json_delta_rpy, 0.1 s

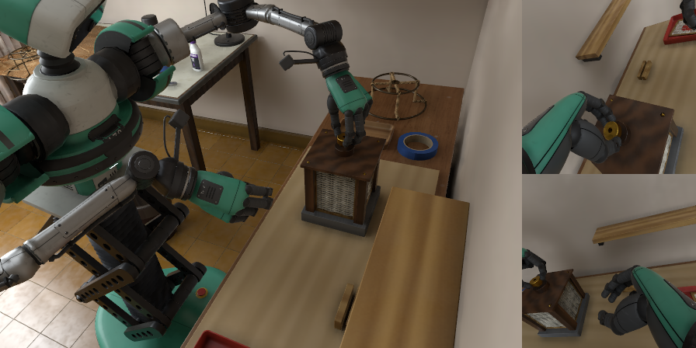R 483 -14 1034, 20 74 -64, 97 -26 1, 20, tips 15 30 124, 24 64 125, 7 64 125, -10 40 66, -22 39 59. L 582 219 1029, 1 1 -100, -78 63 0, 24, tips 17 -28 124, 24 -67 124, 6 -67 125, -10 -42 56, -22 -42 51. Base. Camera 771 -498 1533, -39 67 -63, 90 43 -10

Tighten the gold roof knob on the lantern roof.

{"left": {"position": {"x": 0.2, "y": -0.2, "z": -0.4}, "rotation": {"roll": 0.0, "pitch": -0.1, "yaw": -11.0}, "grip": 0.09, "ring": {"ring_x": 0.1, "ring_y": -1.2, "ring_z": -1.0}}}
